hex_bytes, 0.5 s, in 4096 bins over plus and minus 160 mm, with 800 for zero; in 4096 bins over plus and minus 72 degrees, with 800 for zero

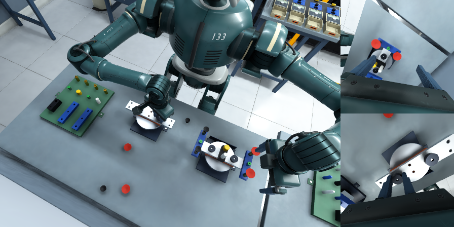R -8 657 323, 1 100 1, -70 0 72, 27. L 310 541 97, 1 100 1, -11 1 -99, 110. Base. Camera 757, 5 89 46, 100 -6 0

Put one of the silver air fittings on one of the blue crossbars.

8008017C67FC803802AAF800800800800800800000800800800
